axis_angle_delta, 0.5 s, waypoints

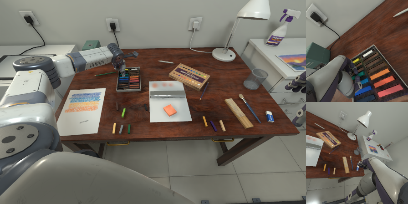R 450 -168 1080, 0 0 -100, 100 0 0, 96, tips 15 -12 123, 21 106 124, 4 106 125, -13 107 122, -28 104 102. L 622 521 765, -9 -6 -99, -78 -61 11, 0, tips 17 -35 106, 19 -55 108, 7 -43 67, -10 -41 59, -22 -40 54. Base. Camera 118 36 1324, 55 30 -78, 47 -88 0

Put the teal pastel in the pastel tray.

right position: -0.1 0.0 0.0
left position: 0.0 -0.1 -0.5; rotation: 0.78 -0.60 -0.15 0.1; thumb: 0.0 -0.3 -0.1; index: 0.1 0.3 -0.2; middle: 0.0 0.0 0.0; ring: 0.0 0.0 0.0; little: 0.0 0.0 0.0
base: 0.0 0.0 0.0
